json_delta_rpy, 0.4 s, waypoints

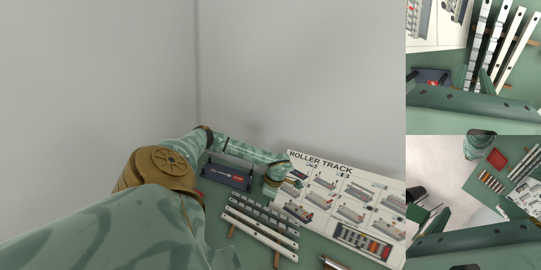R 379 -161 1356, 0 0 -100, 0 100 0, 110. L 444 335 897, 0 0 -100, -77 -64 0, 29. Base. Head 72 32. Camera 78 85 1443, 27 81 -53, 95 -31 0

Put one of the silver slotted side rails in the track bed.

{"right": {"position": {"x": 0.0, "y": 0.1, "z": -0.1}}, "left": {"position": {"x": 3.1, "y": 0.3, "z": -63.1}, "rotation": {"roll": 0.0, "pitch": 0.0, "yaw": -0.1}}, "head": {"pan": -0.1, "tilt": 0.0}}
